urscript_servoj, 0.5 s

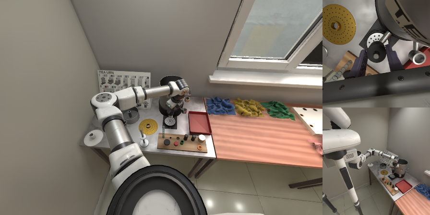R joints -34 89 98 104 106 87 -112, 753 -114 153, 18 15 -97, 66 -75 0, 39. Torso joints 675. Base. Camera 249 -7 745, 67 -5 -74, -8 -100 0
servoj([-0.5995, 1.5472, 1.7184, 1.8107, 1.8514, 1.5193, -1.9626])
rq_move(165)
set_torso([0.675])
set_base([0.000, 0.000, 0.0000])

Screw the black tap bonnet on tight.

servoj([-0.7238, 1.5753, 1.7461, 1.8917, 1.8165, 1.2602, -0.9596])
rq_move(176)
